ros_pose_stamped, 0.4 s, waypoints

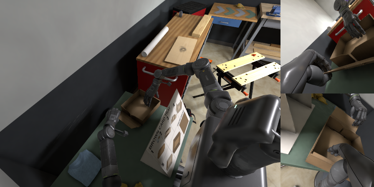R 392 -435 825, -10 4 -99, 30 95 1, 96, tips 15 -12 123, 21 106 124, 4 106 125, -13 107 122, -28 105 102. L 545 -168 883, 28 -43 -86, -21 84 -50, 4, tips 15 -38 123, 21 -55 125, 4 -59 125, -13 -64 121, -27 -61 109. Base. Camera 167 184 1689, 31 -57 -76, -89 -46 -2
right_pose: {position: {x: 0.3916, y: -0.4354, z: 0.8254}, orientation: {x: -0.152, y: -0.987, z: -0.012, w: 0.055}}
right_gripper: {position: 0.0960}
right_thumb: {thumb_x: 0.0155, thumb_y: -0.0122, thumb_z: 0.1230}
right_index: {index_x: 0.0214, index_y: 0.1057, index_z: 0.1240}
right_middle: {middle_x: 0.0037, middle_y: 0.1060, middle_z: 0.1250}
right_ring: {ring_x: -0.0128, ring_y: 0.1066, ring_z: 0.1220}
right_little: {little_x: -0.0284, little_y: 0.1045, little_z: 0.1021}
left_pose: {position: {x: 0.5448, y: -0.1682, z: 0.8835}, orientation: {x: -0.139, y: 0.953, z: -0.244, w: 0.112}}
left_gripper: {position: 0.0040}
left_thumb: {thumb_x: 0.0147, thumb_y: -0.0379, thumb_z: 0.1232}
left_index: {index_x: 0.0211, index_y: -0.0554, index_z: 0.1246}
left_middle: {middle_x: 0.0040, middle_y: -0.0586, middle_z: 0.1246}
left_ring: {ring_x: -0.0125, ring_y: -0.0645, ring_z: 0.1211}
left_little: {little_x: -0.0271, little_y: -0.0611, little_z: 0.1093}
base: {forward: 0.0000, left: 0.0000, turn_left: 0.000}

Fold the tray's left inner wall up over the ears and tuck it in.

right_pose: {position: {x: 0.3918, y: -0.4359, z: 0.8166}, orientation: {x: -0.152, y: -0.987, z: -0.012, w: 0.055}}
right_thumb: {thumb_x: 0.0154, thumb_y: -0.0123, thumb_z: 0.1229}
right_index: {index_x: 0.0206, index_y: 0.1060, index_z: 0.1242}
right_middle: {middle_x: 0.0038, middle_y: 0.1062, middle_z: 0.1250}
right_ring: {ring_x: -0.0127, ring_y: 0.1067, ring_z: 0.1220}
right_little: {little_x: -0.0285, little_y: 0.1047, little_z: 0.1024}
left_pose: {position: {x: 0.5449, y: -0.1682, z: 0.8833}, orientation: {x: -0.139, y: 0.953, z: -0.243, w: 0.112}}
left_gripper: {position: 0.0000}
left_thumb: {thumb_x: 0.0143, thumb_y: -0.0410, thumb_z: 0.1222}
left_index: {index_x: 0.0211, index_y: -0.0553, index_z: 0.1246}
left_middle: {middle_x: 0.0041, middle_y: -0.0557, middle_z: 0.1236}
left_ring: {ring_x: -0.0125, ring_y: -0.0643, ring_z: 0.1210}
left_little: {little_x: -0.0271, little_y: -0.0601, little_z: 0.1095}
